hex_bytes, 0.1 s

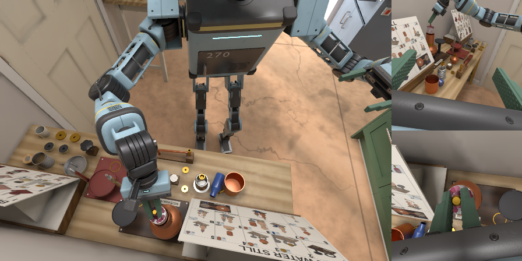R -115 585 80, 9 87 -49, -98 0 -17, 13. L 457 466 388, -97 11 -24, -23 5 97, 110. Base. Camera 900, -1 87 49, 100 1 0

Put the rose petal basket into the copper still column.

7E17FE82880F7EA80AFF2800800800800800800000800800800
